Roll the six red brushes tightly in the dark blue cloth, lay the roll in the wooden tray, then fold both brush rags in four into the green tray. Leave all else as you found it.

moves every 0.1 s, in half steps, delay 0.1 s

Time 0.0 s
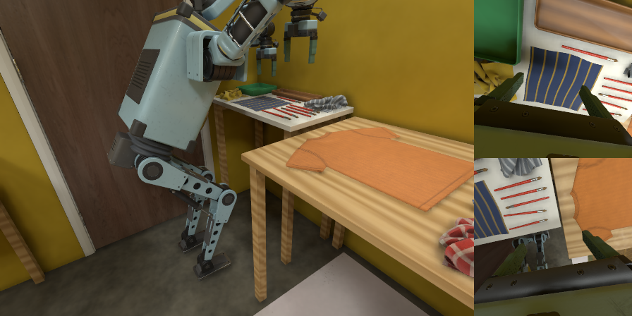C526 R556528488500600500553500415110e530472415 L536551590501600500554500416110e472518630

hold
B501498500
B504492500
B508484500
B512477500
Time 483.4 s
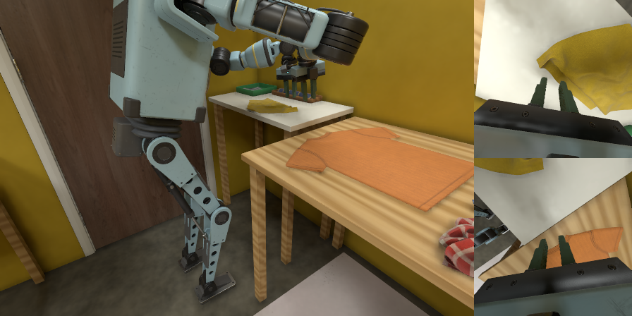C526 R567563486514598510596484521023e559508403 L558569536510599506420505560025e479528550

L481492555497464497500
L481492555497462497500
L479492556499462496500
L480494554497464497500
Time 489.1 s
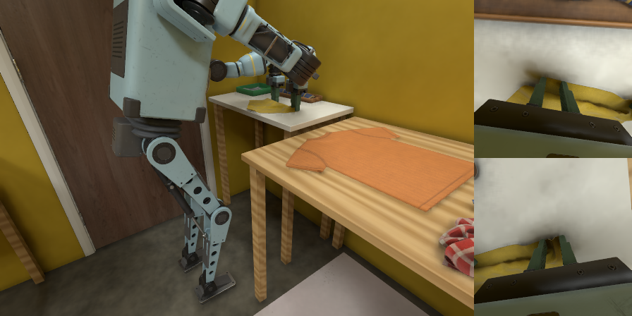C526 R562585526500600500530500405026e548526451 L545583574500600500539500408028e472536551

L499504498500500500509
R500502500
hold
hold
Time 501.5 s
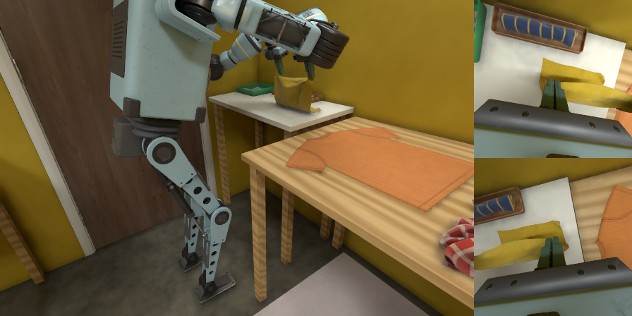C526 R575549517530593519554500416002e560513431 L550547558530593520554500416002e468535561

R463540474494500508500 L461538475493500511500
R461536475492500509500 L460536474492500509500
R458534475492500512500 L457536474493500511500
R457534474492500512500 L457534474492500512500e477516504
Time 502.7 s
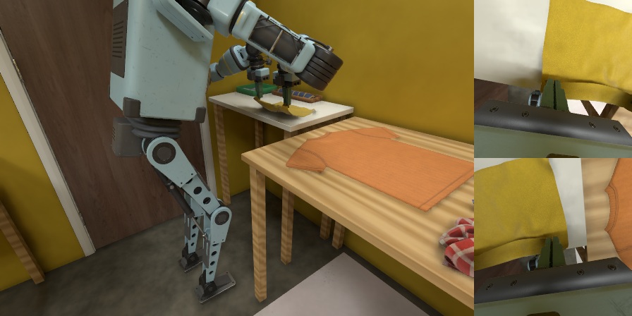C526 R547572499506600503554500416002e553525422 L522570539506600504554500416002e453545566

R476514484496500508500 L474516485494500508500e491500511
R487508490 L488508492e496498508
R496502498498500501500
hold
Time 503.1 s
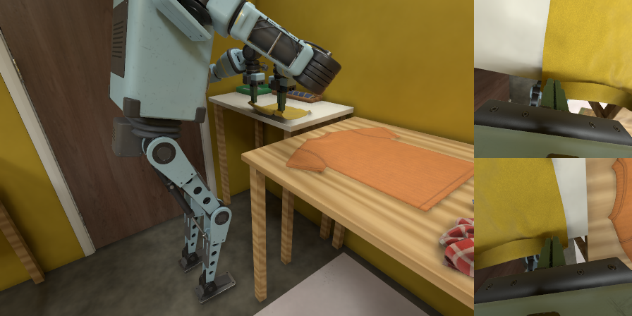C526 R541575495500600500554500416002e552527419 L516573536500600500554500416002e451545568

hold
hold
hold
R507492505 L507492505e508490506
R515484511 L515484511e516480516
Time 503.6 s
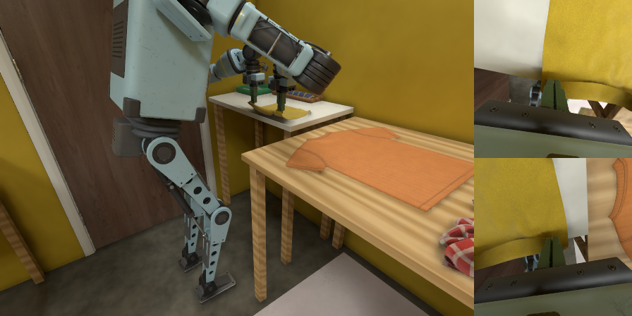C526 R541575495500600500554500416002e552527420 L516573536500600499554500416002e451544568

R524476519 L524476522e523470525
R529472522 L530472527e529462531
R533474527 L536474530e530456532
R536478530 L537480532e527454529
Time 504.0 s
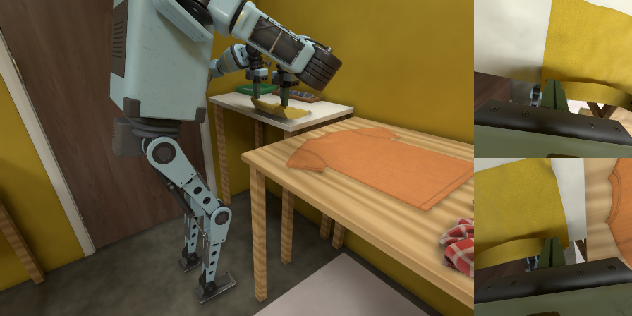C526 R546570499500600500554500416002e554525423 L521568540500600500554500416002e455539573

R539486530 L538488533e525456526
R541492533 L541492536e525456523
R541502533 L541502536e524462519
R538506533 L541506536e521470509
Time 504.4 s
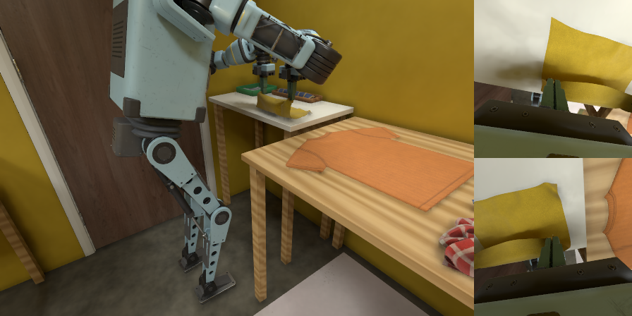C526 R554567506499600499554500416002e555522430 L529565547500600500554500416002e461529579

R539514530 L538514533
R537520529 L539520530
R535528526 L534530529
R532530526502500499500 L533532527
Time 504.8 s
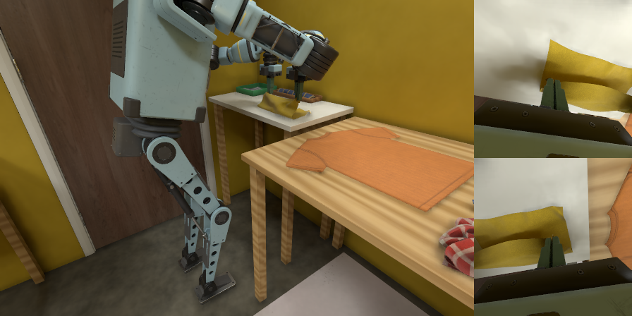C526 R563570512499600499554500416002e555521437 L538568554500600499554500416002e465524579

R531536524 L531536524
R528538521 L528536521
R521532516 L521532516
R515522511 L515522511
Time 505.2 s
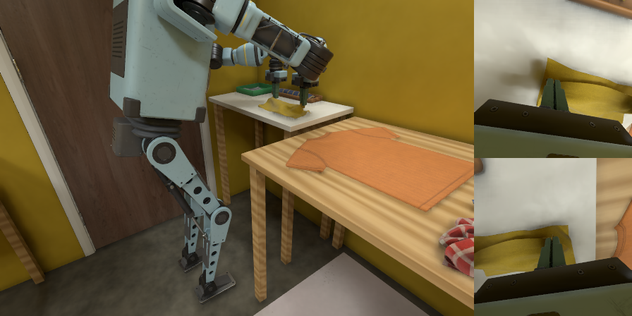C526 R570578517500600500554500416002e553521443 L545576560500600499554500416002e469523575

R507512505 L507512505
hold
L500500500
hold
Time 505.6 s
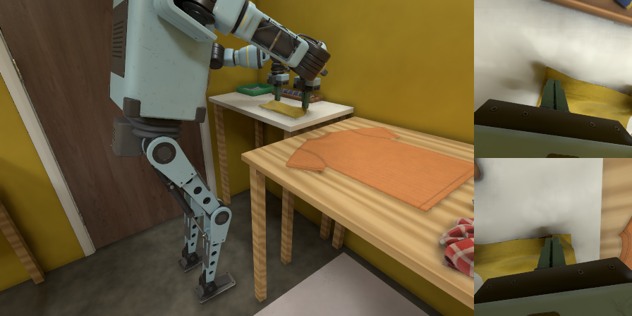C526 R572581519500600500554500416002e553522445 L547579561500600500554500416002e470523574

hold
R500504500 L501504502
R501508502 L504508502
R501512502 L504512502
R500516500 L504514502
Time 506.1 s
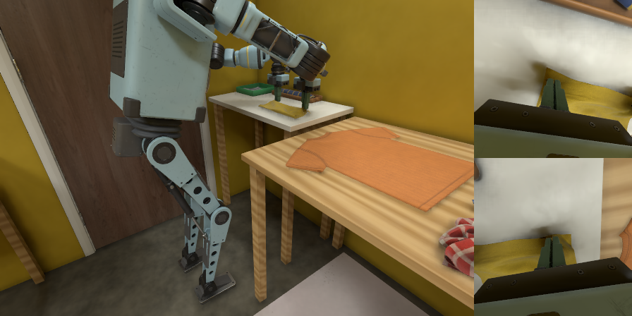C526 R572582519500600500554500416002e552522445 L547580561500600500554500416002e471523573

R497516500 L504514502
R500512500 L504510502
R500504500
hold
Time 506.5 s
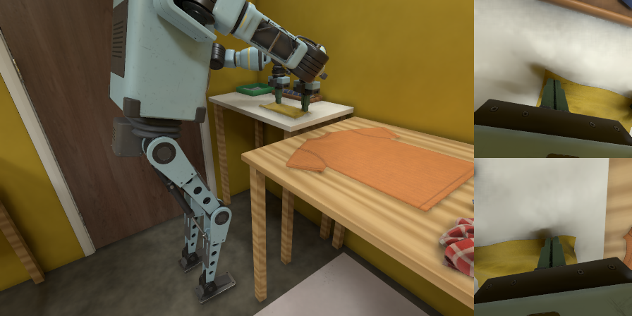C526 R572585519500600500554500416002e552523445 L548583562500600500554500416002e471524572

R500502500
hold
R500502500500500500510 L498502501500500500510
R502502499500500500507 L500502503500500500505
R503502495500500500509 L498502504
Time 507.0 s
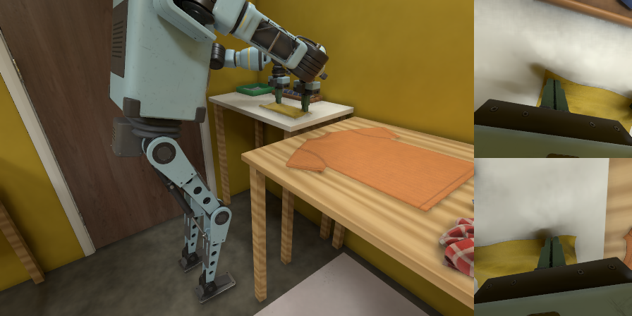C526 R572585519500600500554500416007e552523445 L548583562500600500553500416008e471524572

R505502493 L498502504
R506502492500500500512 L498502504500500500509
R506502492 L498502504
R505502493500500500507 L498502504500500500514
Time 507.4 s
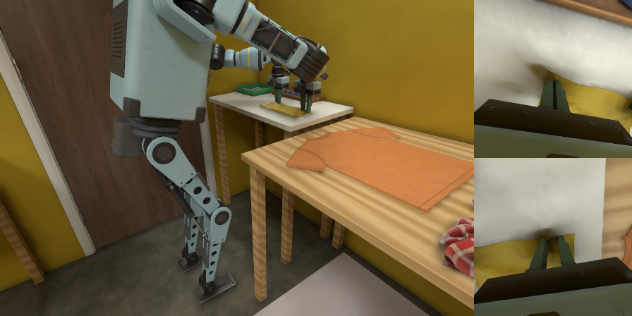C526 R572585518500600500554500416023e552523444 L548583563500600500554499416004e471524573

R506502492 L498502504
R506502492 L498502504
hold
L498502501
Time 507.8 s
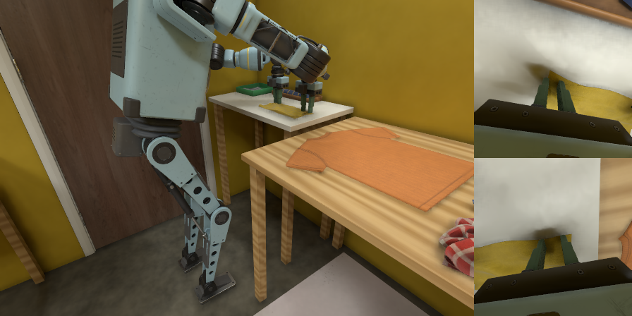C526 R573585516500600500554500416030e552523443 L547583564500600499554499416018e470524573

hold
hold
R500488497e507490496 L498486501
R498474494 L498468507
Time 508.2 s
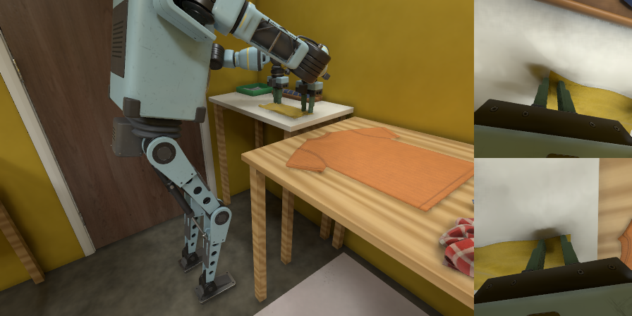C526 R573585516500600500554500416030e552523442 L547583564500600499554499416018e470524573

R495464491 L492454522
R493470485 L484454540501500502503
R493480485 L477464556
R493490485501500502503 L473474564500500500500e469486544
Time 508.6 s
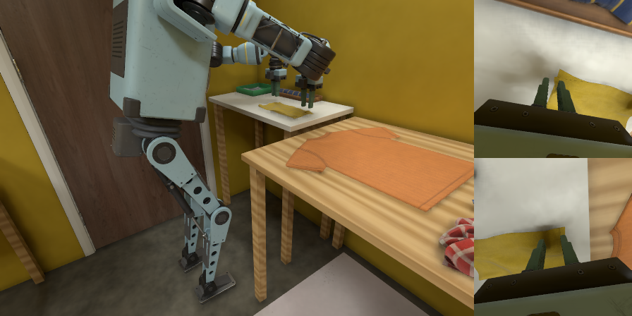C526 R572578514500600500554500416030e554521439 L544573570500600500553500416018e468522578

R494496487 L470482567e468486543
R493498485501500502503 L470482570500500500505
R491498484 L471480571
R490500482 L470484570
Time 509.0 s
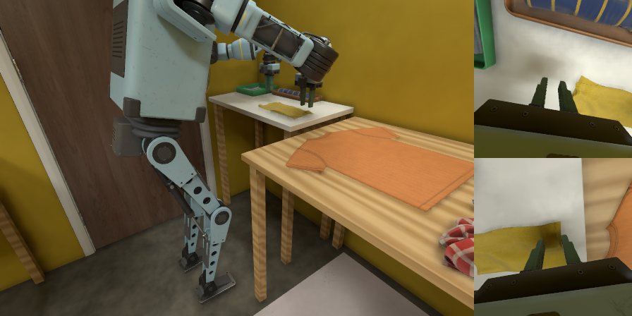C526 R571577510500600501554501416034e555521435 L538569585500600500553500416023e462519587

R491498484 L470482567
R493498485 L470482567500500500503
R493498485501500502500 L471482568
R491500484 L471482568
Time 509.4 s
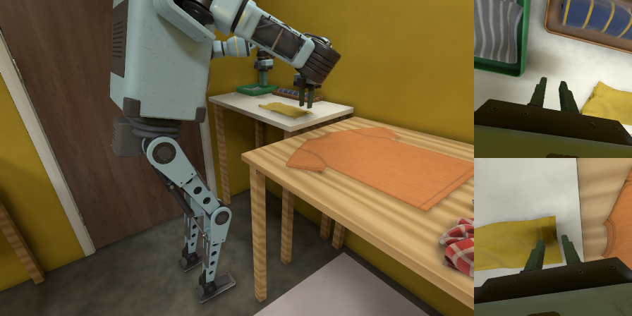C526 R569576507499600502554502416034e555522431 L531565600500600500553500415026e455516593

R494500487 L477486553
R495500491 L484490537
L491494521
hold
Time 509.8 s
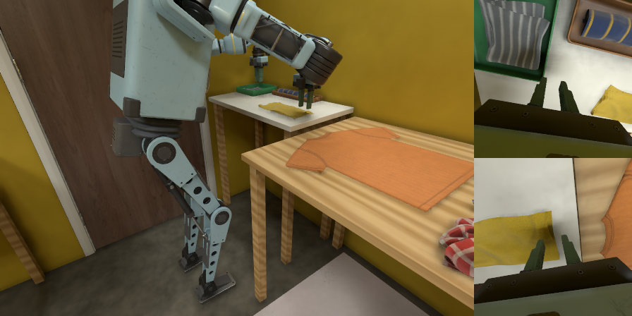C526 R567576504499600502554502416034e555522428 L527562611500600500554500416026e451513597

L500502500
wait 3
R497504503
R493512504
R490520506
